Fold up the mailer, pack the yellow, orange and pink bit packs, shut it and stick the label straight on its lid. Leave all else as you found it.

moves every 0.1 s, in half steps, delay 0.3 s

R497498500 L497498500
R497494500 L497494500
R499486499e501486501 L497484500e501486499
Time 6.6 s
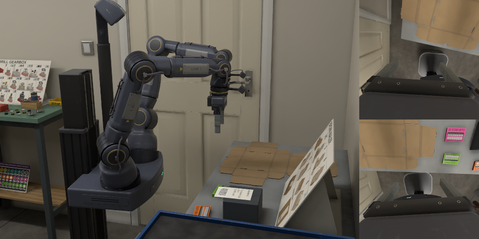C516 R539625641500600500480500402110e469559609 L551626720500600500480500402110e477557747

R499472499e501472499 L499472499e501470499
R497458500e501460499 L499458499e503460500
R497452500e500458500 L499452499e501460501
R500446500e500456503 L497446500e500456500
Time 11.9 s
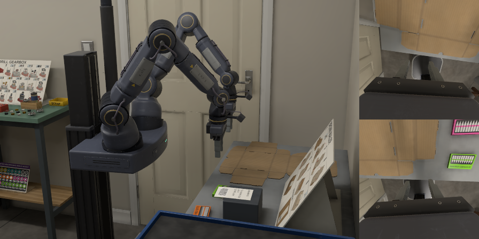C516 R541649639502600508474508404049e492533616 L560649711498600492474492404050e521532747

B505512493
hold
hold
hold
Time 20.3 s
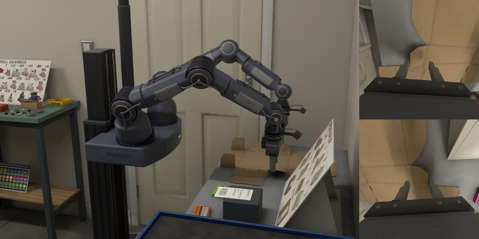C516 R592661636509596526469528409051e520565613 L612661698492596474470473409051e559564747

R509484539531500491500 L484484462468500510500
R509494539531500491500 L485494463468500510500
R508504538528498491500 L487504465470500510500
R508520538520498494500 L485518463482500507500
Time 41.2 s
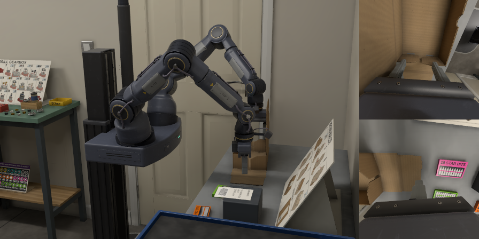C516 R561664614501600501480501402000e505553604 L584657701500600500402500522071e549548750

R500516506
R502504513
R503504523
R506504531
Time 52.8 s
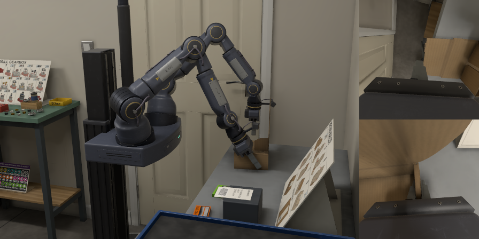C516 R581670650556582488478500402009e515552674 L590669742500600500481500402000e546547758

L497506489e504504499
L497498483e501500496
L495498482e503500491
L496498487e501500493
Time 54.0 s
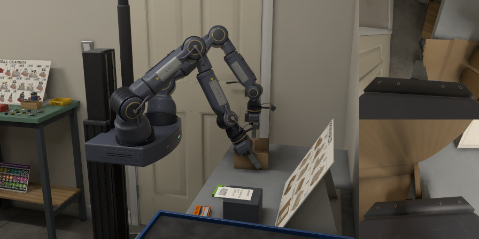C516 R581670650555582488479500402009e516552673 L589669739498600491482490402000e546549764

L494472472455502501500
L492474468456502499500
L492478465455502498500
L491484463455502498500
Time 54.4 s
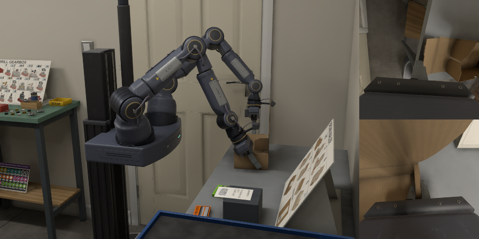C516 R581670650555582488478500402009e516552673 L589663736495592460482460410000e542553780

L492490465460502498500
L492500468472502495500
L492508470483502495500
L494506480493502496500
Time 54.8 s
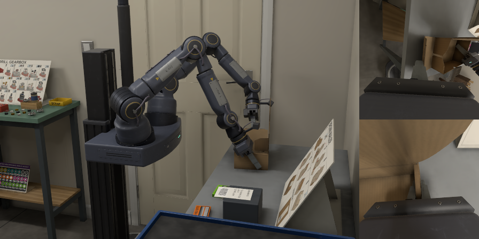C516 R581670650555582488478500402009e516552673 L588660729495576435480435426000e539562793

L497502489
hold
hold
L506516497520500505500
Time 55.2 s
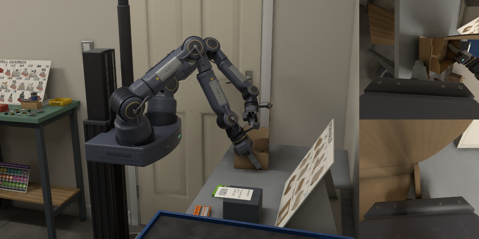C516 R581670650555582488478500402009e516552673 L587661726497570429477430432000e539566796

L513530498536500509500
L511536494523500514500
L506538494500500517500
L500532494497500511500
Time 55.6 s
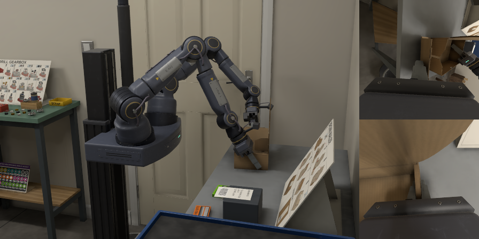C516 R581670650555582487478500402009e516552673 L588664726494578438480438424000e543563789

L498518493507500501500
L495506485
L495500479
L494492483501500499500
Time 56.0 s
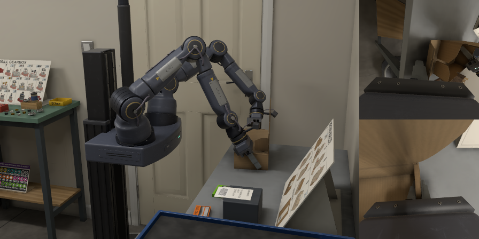C516 R581670650555582487478500402009e516552673 L589671724488579440485439423000e548568786

L496482490501500496500
L497474489500500494500
L497470486498500490500
L495470482497500489500
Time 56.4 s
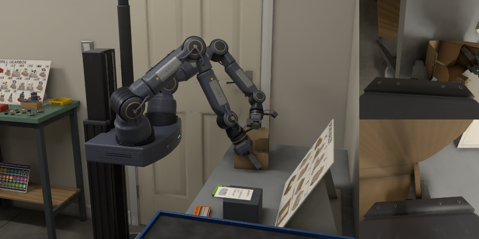C516 R581670650555582488478500402009e516552673 L588670721489580441484440422000e548566784

L495470479497500486500
L494472475496500487500
L494474472491500489540
L492480468481502490540
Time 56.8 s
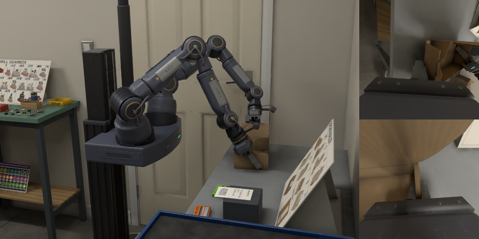C516 R581670650555582488479500402009e516552673 L588665718495580440480440422000e546563785

L492484468474504492540
L494490480482504496540
L497494492491502497540
L499496496497502500528
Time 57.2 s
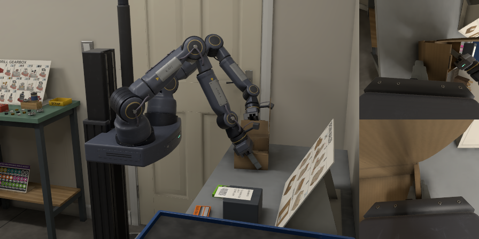C516 R581670650555582488479500402009e516552673 L587660712501572431473433430013e543564790

hold
L499500499500500500500
hold
hold
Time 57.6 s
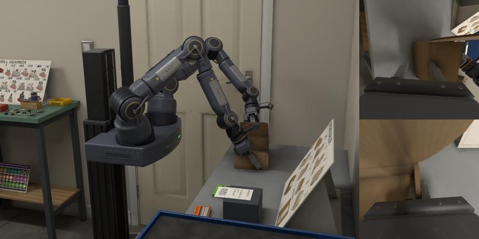C516 R581670650555583488479500402009e516552673 L587659711500569428472431433055e543566791

hold
hold
hold
L497500497
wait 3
L502490474500502497500
L505482452499502496500
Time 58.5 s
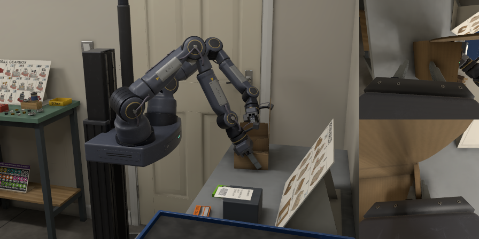C516 R581670650555583488478500402009e516552673 L587659711501569428472431433055e543566791

L500482439499502496500
L493490432501500496500
L488502441514496491500
L494512475531490485500
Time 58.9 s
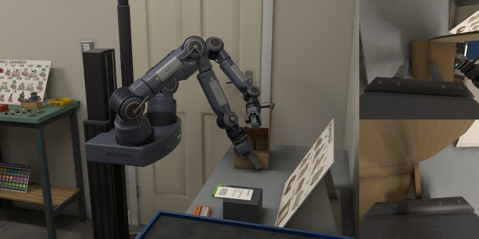C516 R581670649555582488476502403009e516552672 L588657705502569428470432434054e545565788

R499516507500498494500 L494510492538488481500
L496510496538488481500
L499510496536486482500
L501510496536486482500
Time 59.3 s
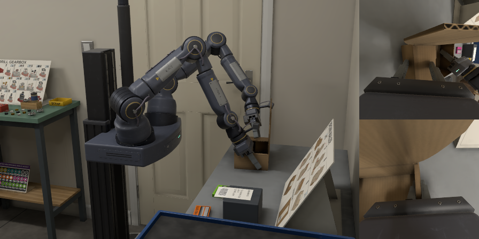C516 R581670649555582487478499403009e516553674 L587658697512580441468447421056e546554773

L504510496535486481500
L507510496532486481500
L508510497534484480500
L508512497534484480481
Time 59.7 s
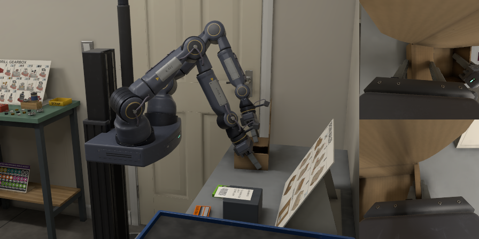C516 R581670649555582487478499402009e516553674 L587660696525589463470470409056e544543753

L514516503524488478500
L523528514510494479461
L523528522500498480500
L519518521498500482463e518524484
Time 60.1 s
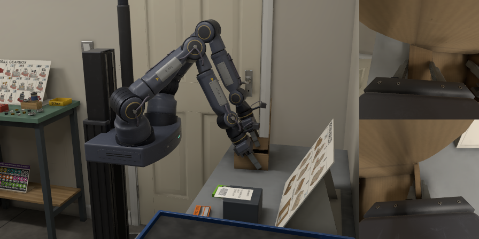C516 R581670649555583487478500402009e516553674 L589663696543590489479498402056e531539711

L513506512497500483500e508516486
L510506510497498486500
L510508507500498492500
hold
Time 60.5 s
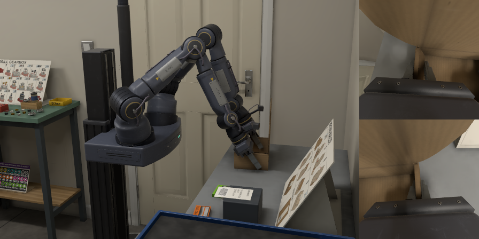C516 R581670649555583487478500403009e516553674 L592666699554583487479499402019e534543708

hold
hold
L504510499
L504520499
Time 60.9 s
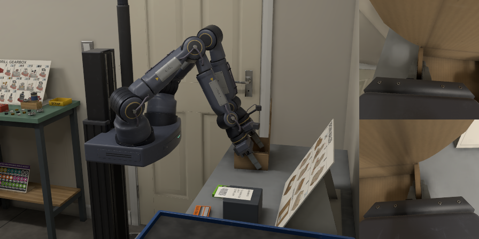C516 R581670649555583487477499403009e516553674 L593666700557581487479500402010e535544708

L504528499
L501532499
L500530500
L500530500
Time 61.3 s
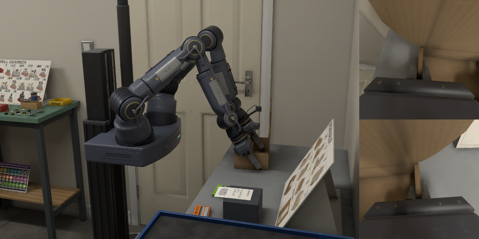C516 R581670649555582487477499403009e516553674 L593667700558581487479500402010e535545707

L500530500
hold
hold
hold
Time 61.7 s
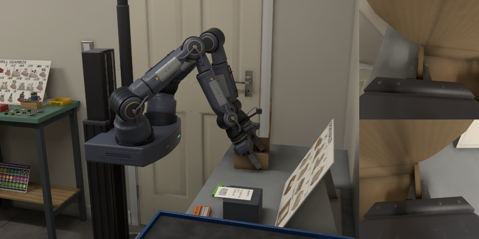C516 R581670649555582487478499403009e516553674 L593670700557581488479500402010e537547706

hold
R500506503 L501510499
R500496503500498494515 L500496497499498496514
R499494501 L500494497
L500494497
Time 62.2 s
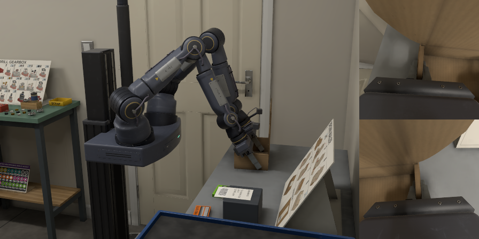C516 R581670649555582487478500403009e516553674 L593670700556582488479500402010e537547706

hold
hold
hold
R497500500 L497498500
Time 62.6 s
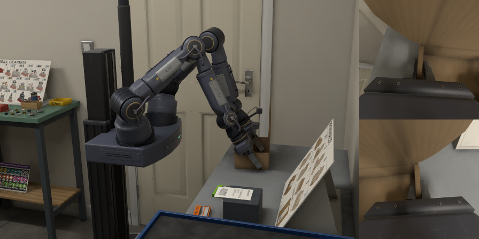C516 R581669650557581487478500402014e515552675 L593669700557581488479500402024e536547706

R494490500 L493490502
R490476502500500500506 L489474503501500501506
R479444502503500511500 L476442508504500513500
R469418501506496525540 L465416511506502523511
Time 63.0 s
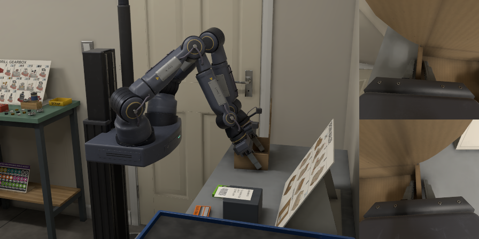C516 R581669650557581487478500402024e515552675 L593669700557581488480500402024e536547706

R466420486503484528540 L462410511508510524500
R471440469498472526533 L469424512510520521500
R479466452493460521500 L480440515513534515500
R486486439492452517500 L488452516514544511500
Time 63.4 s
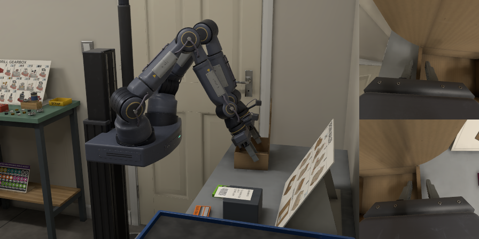C516 R576656650548587491481500402051e506537657 L588655702548587489478500402035e524532716

R487498432492448514500 L492456517513548510500
R485500430492448514500 L493458519513548510500
R486500431492450514500 L492462520514548508500
R486500428492448514500 L490460519514548508500
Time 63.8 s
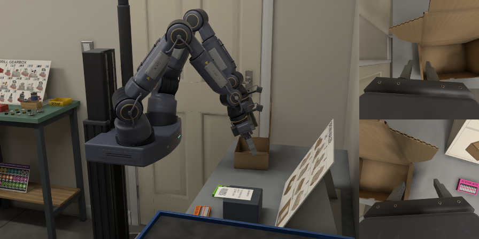C516 R572650639535594498512494401076e501535629 L584643705535593487453506412035e520525733

R486502428492448514500 L492460517513548510500
R483502428490450516500 L492462517513548510500
R483502428490448516500 L495462520514550508500
R485502430492448514500 L499464521513548507500
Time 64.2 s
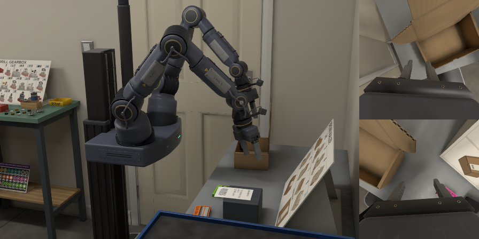C516 R570650624525597504548491413076e498541610 L582634709524596486425509435035e518524746

R486502428492450514500 L509468522511548508500
R486500428490450516500 L522474524513548510500
R486500428490448516500 L537482528514548508500
R487500432492452514500 L547488529514548508500
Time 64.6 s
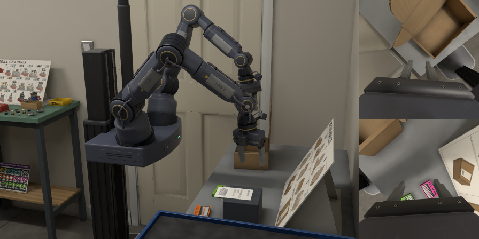C516 R567650608512599505578493438076e496547601 L582626713513598489406509467035e518524751

R489500456495470509500 L554488530514548508500
R495500485497490503500 L551490527511544508500
R499498501 L531492519507528504500
L513496510
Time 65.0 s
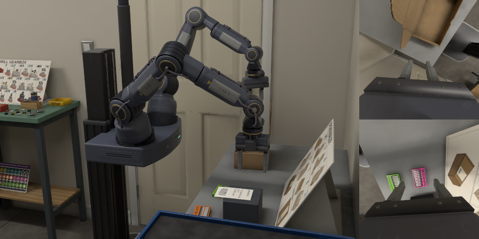C516 R565651594501600501594499467076e497551597 L589623718504600495400504499035e524527750

L501498501501502499500
hold
hold
hold
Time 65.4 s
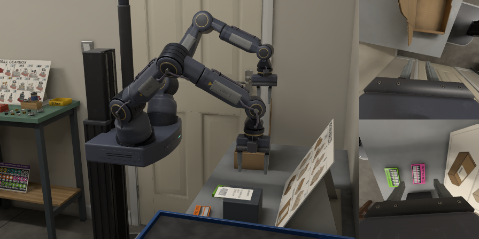C516 R564651593500600500596500471076e497552596 L597621722500600500402500520035e530531749

hold
hold
L497498503
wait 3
R496526499500500500492
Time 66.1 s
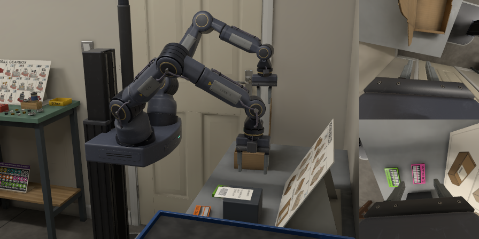C516 R564651593500600500596500471076e497552596 L597621722500600500402500520035e530531749

R494554497500502500500
R493566496
R494560497499502499500
R494554500
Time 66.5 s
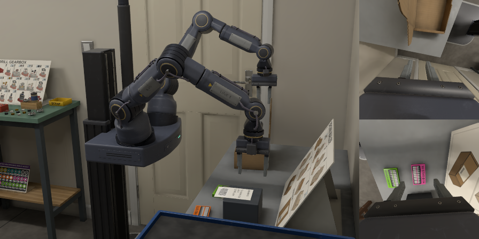C516 R564657592499600500595501470076e499554595 L597621722500600500402500520035e530531749

R496548501
R497536500
R500522500
hold
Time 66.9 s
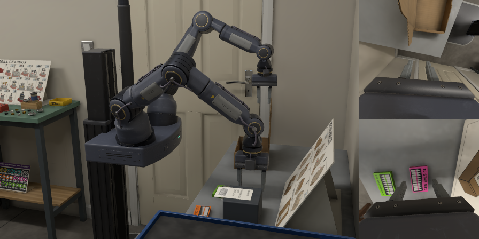C516 R563669592500600500595500469068e503560594 L597621722500600500402500520035e530531749

R499500501
R499498501500500500475
hold
hold
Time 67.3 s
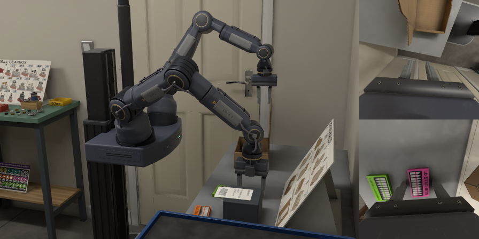C516 R563672592500600500595500469068e504562594 L597622722500600500402500520035e530531749

hold
hold
hold
hold
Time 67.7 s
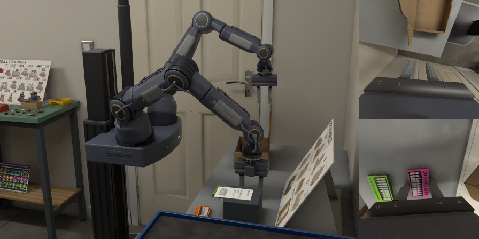C516 R563672592500600500595500469049e504562594 L597622722500600500402500520035e530531749

hold
hold
hold
R499496499
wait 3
R497462500
R497426503
R497410511
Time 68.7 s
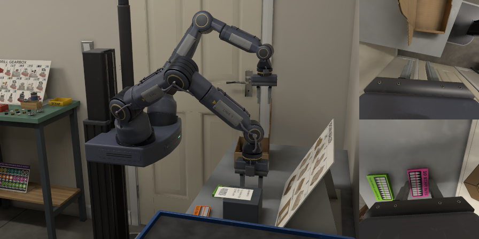C516 R563672592500600500595500469048e504562594 L597622722500600500402500520035e530531749

R498418526
R499432547 L499500501
R500450569500498500500
R500472595500496500500
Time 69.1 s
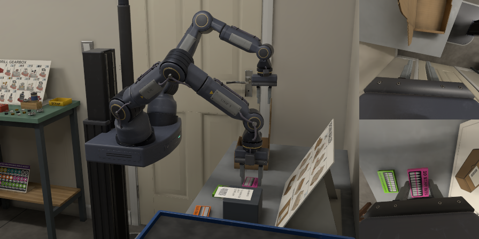C516 R563658593500600499595500469048e498552596 L597621722500600500402500520035e530531749

R499486610
R498492617500496500500
R499494616
R502494616501496501500
